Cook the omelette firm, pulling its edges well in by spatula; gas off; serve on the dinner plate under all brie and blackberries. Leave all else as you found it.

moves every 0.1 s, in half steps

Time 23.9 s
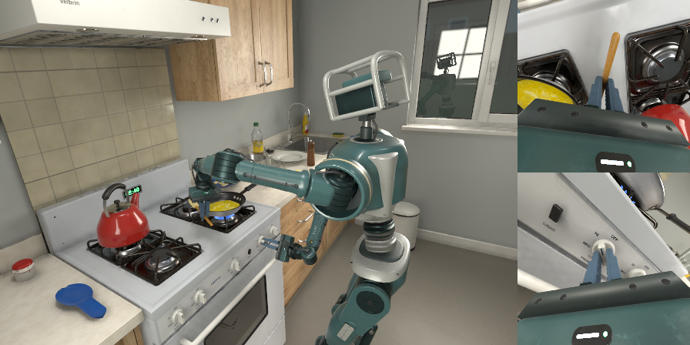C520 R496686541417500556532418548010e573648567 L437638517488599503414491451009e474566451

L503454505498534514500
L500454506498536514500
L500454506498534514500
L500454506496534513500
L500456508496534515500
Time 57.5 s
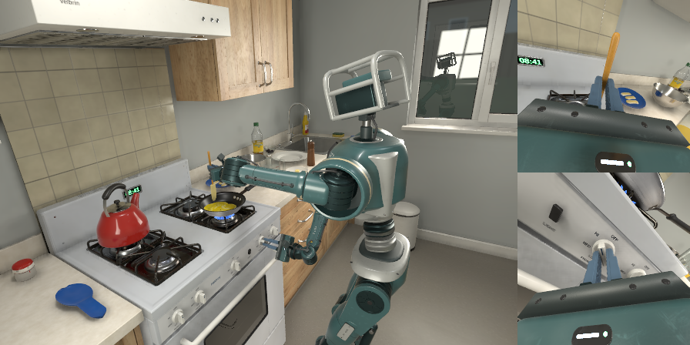C520 R496686541417500556532418548010e573648567 L437608583438499579579500562009e478578472

L510520486
L508514486
L513510485
L513504485
L513502483
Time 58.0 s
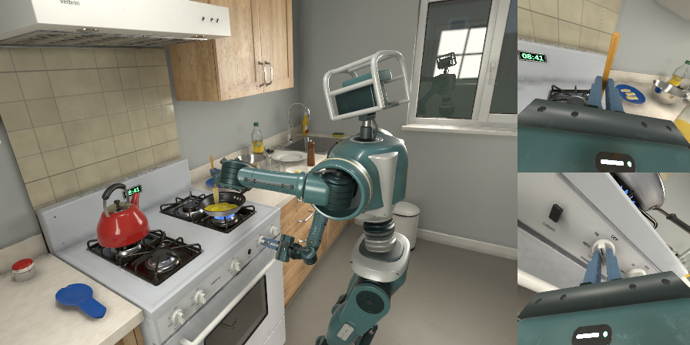C520 R496686541417500556532418548010e573648567 L440611579438499579579500562009e476579469

L514500481
L516500482
L516500482
L514500481
L513498483
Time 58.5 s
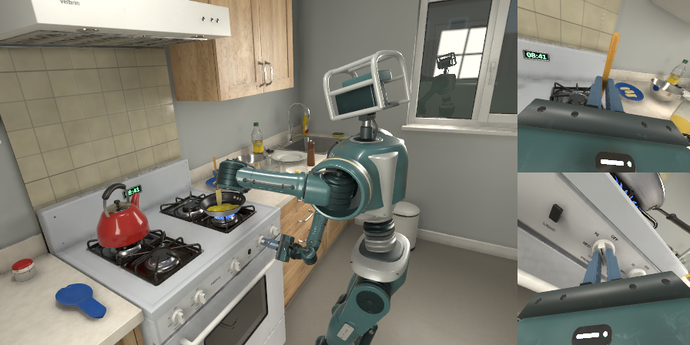C520 R496686541417500556532418548010e573648567 L444611573438499579579500562009e475577464

L507482491
L496464499e503470497
L480458497498492499500
L466466486498482499500
L455476477500474500500
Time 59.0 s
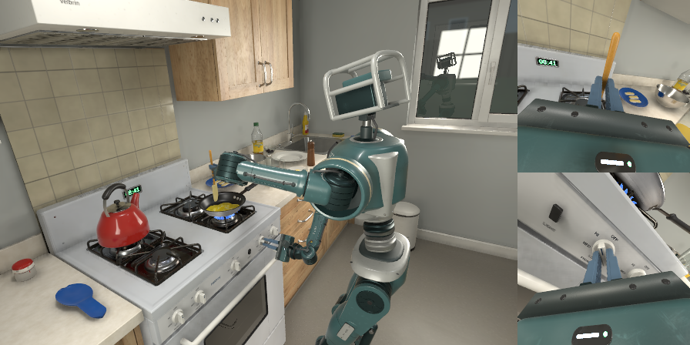C520 R496686541417500556532418548010e573648567 L439603571432500573573500568009e476571463

L446484470502468501500
L443488467500466500500
L445494468500468500500
L462508479500478500500
L482526491
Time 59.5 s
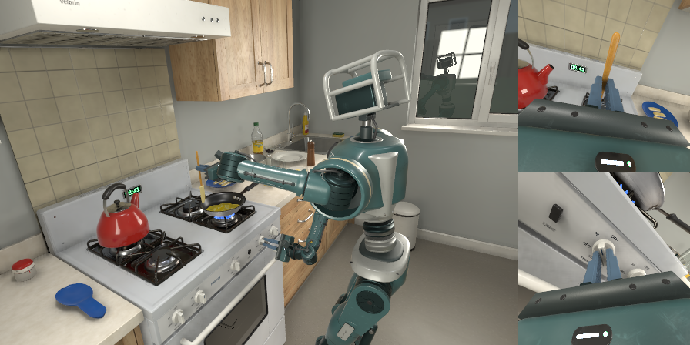C520 R496686541417500556532418548010e573648567 L427602564415500553553500585009e476571466

L501530498
L511528499
L518526503e503506511
L518524503
L518518503
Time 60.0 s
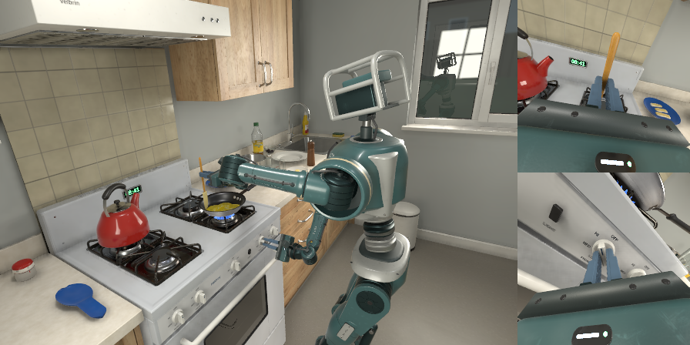C520 R496686541417500556532418548010e573648567 L430610564415500553553500585009e477575468

L516514502
L518508503
L522506504
L524504503
L524502503
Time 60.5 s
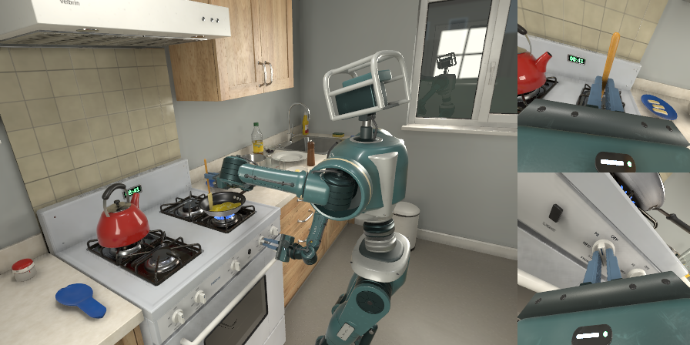C520 R496686541417500556532418548010e573648567 L435611564415500553553500585009e477576470

L524500505
L526500505
L526500503
L522500502
L512500501
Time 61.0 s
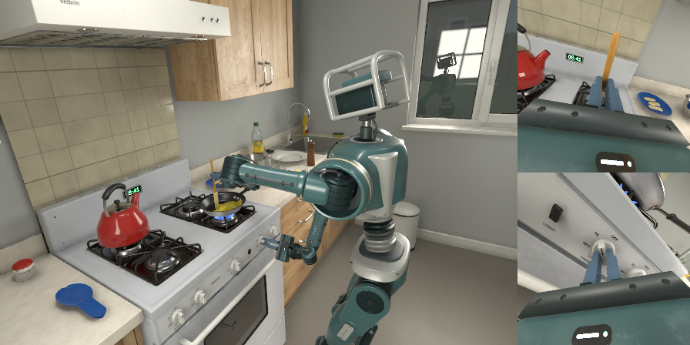C520 R496686541417500556532418548010e573648567 L442611565415500553553500585009e478576471

L504500501
hold
hold
L498480499
L494460498501502498500
L493458488500512500500
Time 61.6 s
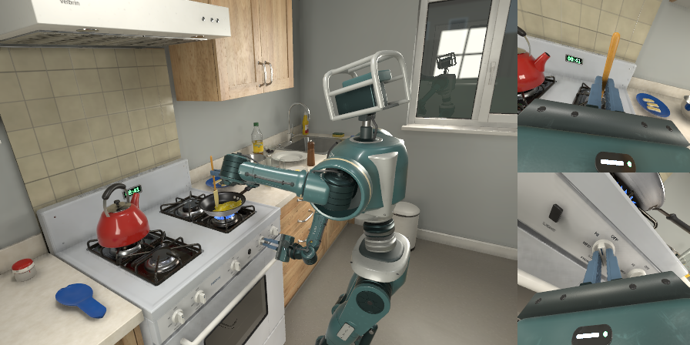C520 R496686541417500556532418548010e573648567 L441607565416500554554500584009e477573470

L494468476499524502500
L495480467501532502500
L498488468502536501500e486484417
L501492467500536500500
L500492465500536500500
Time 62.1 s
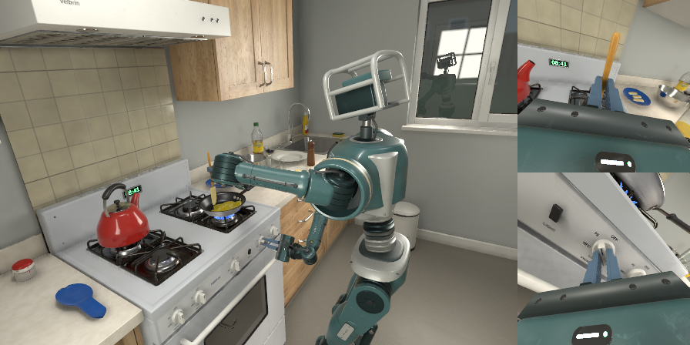C520 R496686541417500555532418548010e573648567 L441602557434500575575500566009e474568450

L500494465500538500500
L501494467499538502500
L501494465499538502500
L500496465500534500500
L497514472498522499500
